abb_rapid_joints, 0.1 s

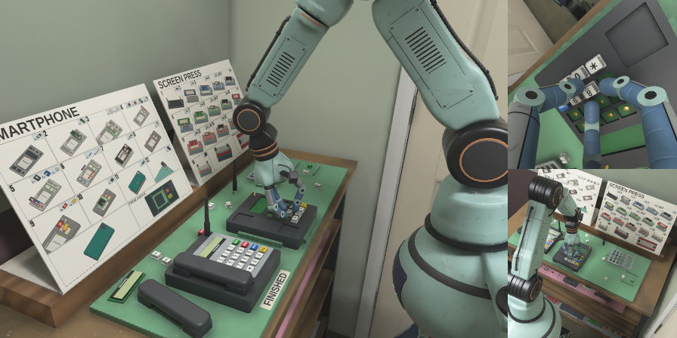R joints 1 25 117 -10 50 -11, 336 -37 57, -33 -13 -94, 89 28 -35, 21, tips 0 -19 147, 15 8 146, -17 9 146. Torso joints 282. Base. Camera 159 755 526, 29 -86 -41, -95 -32 2
MoveAbsJ [0.6,25.5,116.9,-9.7,49.9,-11.0], vmax, fine, tool0;
g_MoveTo 20.5;
Set_thumb [0.0,-18.7,146.9];
Set_index [15.4,7.9,145.8];
Set_middle [-16.6,8.8,146.2];
Set_torso [282.3];
Set_base [0.0,0.0,0.0];

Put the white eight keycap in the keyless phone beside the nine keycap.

g_MoveTo 23.5;
Set_thumb [0.0,-19.2,146.9];
Set_index [18.2,11.2,146.9];
Set_middle [-16.3,9.7,146.3];
